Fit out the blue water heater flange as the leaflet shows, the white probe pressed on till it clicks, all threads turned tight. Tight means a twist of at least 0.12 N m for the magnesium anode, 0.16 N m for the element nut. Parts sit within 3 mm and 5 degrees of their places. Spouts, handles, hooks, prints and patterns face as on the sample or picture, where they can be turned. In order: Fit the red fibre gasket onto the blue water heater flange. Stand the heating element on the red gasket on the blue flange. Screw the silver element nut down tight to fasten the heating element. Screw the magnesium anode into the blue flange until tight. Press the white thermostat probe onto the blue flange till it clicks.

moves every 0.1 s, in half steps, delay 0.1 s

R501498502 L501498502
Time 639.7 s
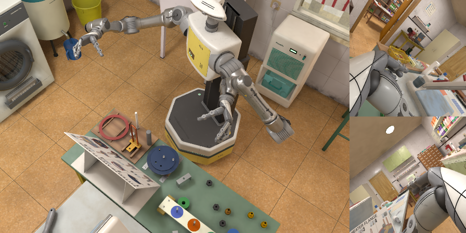C556 R403817556529514405410471468104t509490633i525612635m507613635r489613631e443872671 L545803439419521446444495582103t509510633i525388635m506387635r489387631e635840460

R501496502 L501496502
R503490503e500494497 L503492503e500492500
R503484503e500486497 L503484503e500484500
R503478503e502480499 L503476503e500476500
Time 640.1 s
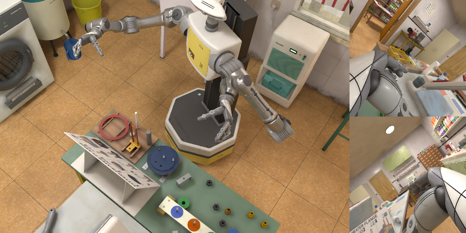C556 R403816556529514405410471468104t509490633i525612635m507613635r489613631e443871671 L545802439419522446444495582103t509510633i525388635m506387635r489387631e635840460

R501472502e500474497 L501470502e499470498
R501464502e500466497 L501464502e499464498
R501458502e499460498 L501458502e499458498
R503450503e497454500 L503452503e499452498
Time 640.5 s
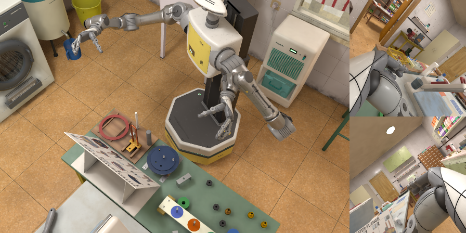C556 R403809556529514405410471468104t509490633i525612635m507613635r489613631e443866671 L545796438419522446443495582103t509510633i525388635m506387635r489387631e635834460

R501446504e496452498 L501446504e497448497
R500448503e497452497 L501448504e497448497
R501454502e499456498 L501452502e499452498
R501458502e500460497 L501458502e500458500
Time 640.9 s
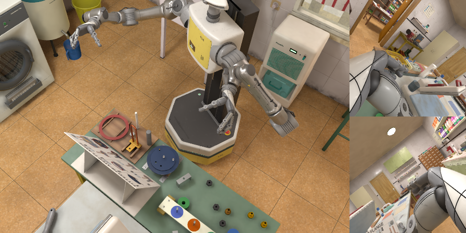C556 R403799556529514405410471468104t509490633i525612635m507613635r489613631e443855671 L545785439419522446443495582103t509510633i525388635m506387635r489387631e635823459

R503454503e499458498 L501454502e499456498
R503456503e500460497 L503456503e500456500
R501458502e500460497 L503458503e500456500
R501456502e500458497 L501456504e499456498
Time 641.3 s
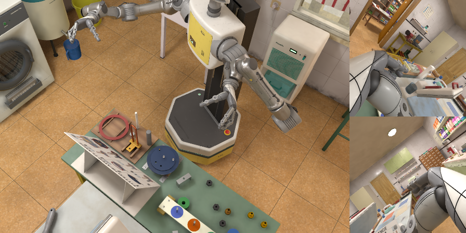C556 R403789556529514405410471468104t509490633i525612635m507613635r489613631e443846671 L545776439419522446443495582103t509510633i525388635m506387635r489387631e635814459

R501454502e499456498 L500454503e499454498
R503456503e499458498 L501456502e500456500
R501458504e500462497 L503458503e500458500
R501458504e500462497 L503458503e500458500
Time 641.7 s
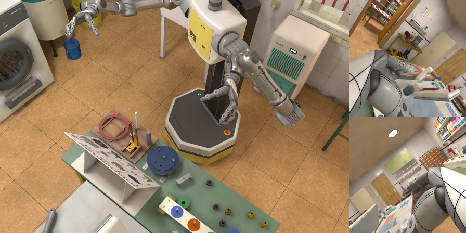C556 R403780556529514405410471468104t509490633i525612635m507613635r489613631e443837671 L545767439419522446444495582103t509510633i525388635m506387635r489387631e635805459

R501460502e500460497 L501458502e500458500
R501458502e499458498 L501456502e499456498
R501458502e500462497 L503460503e500458500
R503460503e500462497 L503460503e500460500
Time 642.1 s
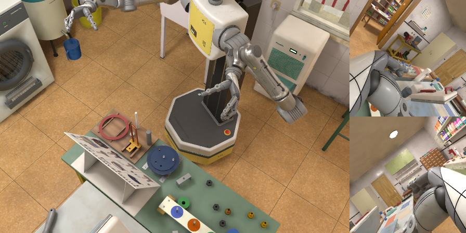C556 R403772556529514405410471468104t509490633i525612635m507613635r489613631e443828671 L545758438419522446443495582103t509510633i525388635m506387635r489387631e635796459

R503460503e502462499 L503460503e500460500
R503456503e500458497 L501454504e499454498
R501452502e499456496 L501452504e499452498
R501450502e497454497 L501452502e499452498
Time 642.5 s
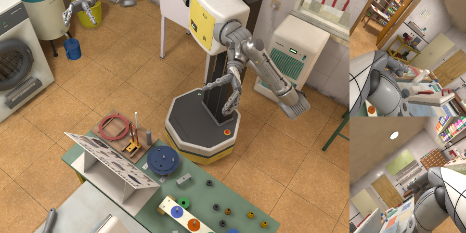C556 R403763556529514405410471468104t509490633i525612635m507613635r489613631e443820671 L545749439419522446444495582103t509510633i525388635m506387635r489387631e635788459

R503456503e499458498 L501456502e500456500
R501460504e502462499 L503458503e500458500
R501458504e500460497 L503458503e500458500
R503454503e499458496 L503456503e499456498
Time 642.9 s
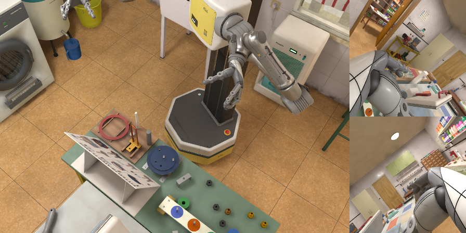C556 R403754556529514405410471468104t509490633i525612635m507613635r489613631e443810671 L545740439419522446444495582103t509510633i525388635m506387635r489387631e635778459

R501454502e497458497 L501454502e499454498
R501460502e500462497 L501458502e499458498
R503460503e500460497 L501458504e499458498
R503456503e500458497 L501456504e500454500
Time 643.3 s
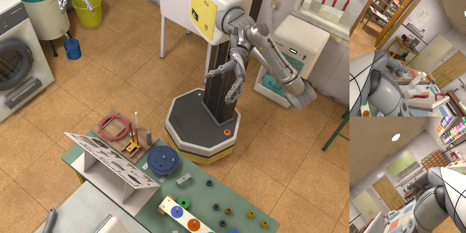C556 R403745556529514405410471468104t509490633i525612635m507613635r489613631e443801671 L545731438419522446443495582103t509510633i525388635m506387635r489387631e635770459

R503454503e500456497 L503454503e500454500
R503452503e500456497 L503452503e500452500
R503452503e499456498 L503452503e499452498
R501456502e499458498 L503456503e500456500
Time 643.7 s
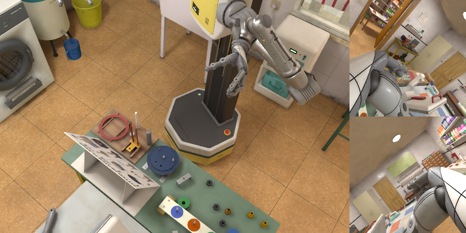C556 R403735556529514405410471468104t509490633i525612635m507613635r489613631e443792671 L545722439419522446444495582103t509510633i525388635m506387635r489387631e635760459

R500460503e500462497 L503460503e500458500
R501462504e502464496 L501462502e500460500
R503468503e503468497 L503468503e501466502
R503474503e503474497 L501474504e501472502
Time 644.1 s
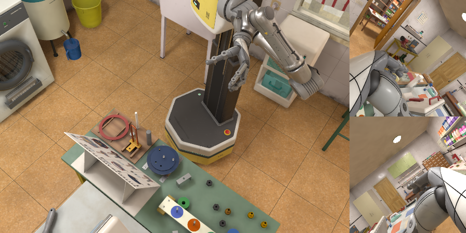C556 R403727556529514405410471468104t509490633i525612635m507613635r489613631e443783671 L545713438419522446443495582103t509510633i525388635m506387635r489387631e635752459

R503482503e502482496 L503482503e500480500
R501488502 L503488503
hold
hold
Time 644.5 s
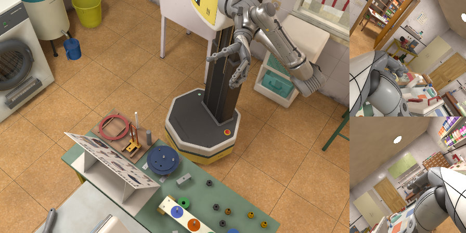C556 R403724556529514405410471468104t509490633i525612635m507613635r489613631e444779671 L545711439419522446443495582103t509510633i525388635m506387635r489387631e635748460

hold
hold
hold
B500504500
B501512500
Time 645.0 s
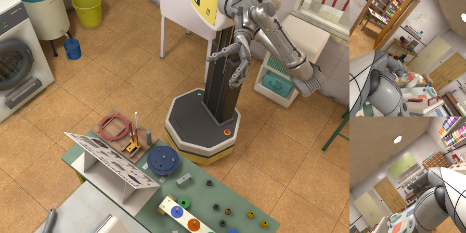C556 R403724556529514405410471468104t509490633i525612635m507613635r489613631e443779671 L545711439419522446443495582103t509510633i525388635m506387635r489387631e635748460

B501521500
B502530500
B502538500
B503545500
